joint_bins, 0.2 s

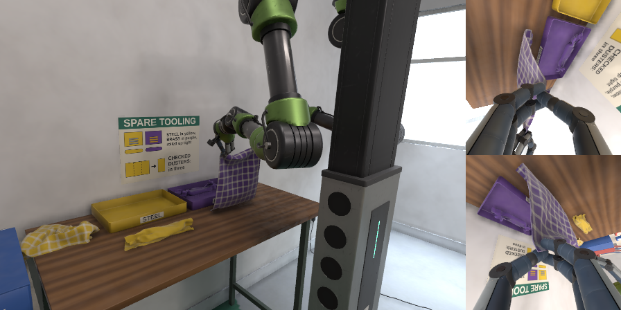R joints -5 -31 137 -4 -50 -121, 407 -128 1135, 42 53 -74, -80 60 -2, 0, tips 0 -1 141, 12 4 144, -12 2 143. L joints -24 -34 133 -25 -30 -126, 404 74 1128, 49 -41 -77, 87 19 45, 0, tips 0 -1 141, 12 -5 147, -12 0 145. Torso joints 839. Base. Camera -430 777 1344, 73 -66 -21, -66 -75 4

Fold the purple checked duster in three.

127 121 128 127 128 130 0 128 128 128 128 128 128 128 128 128 122 122 127 118 126 141 0 128 128 128 128 128 128 128 128 128 128 128 128 128
